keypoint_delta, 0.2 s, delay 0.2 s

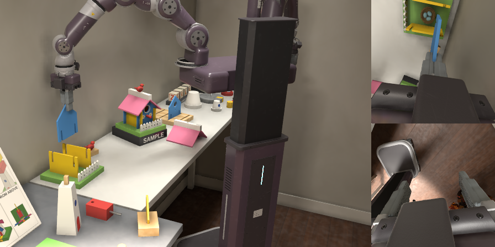R 509 438 2065, 0 100 1, 86 -1 51, 94. L -405 486 1465, 2 100 1, -93 1 37, 5. Base. Camera 734, 1 34 94, 100 -4 0

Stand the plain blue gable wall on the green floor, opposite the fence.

R499500500501500499501500499 L475522476500500496491501500 B500500500
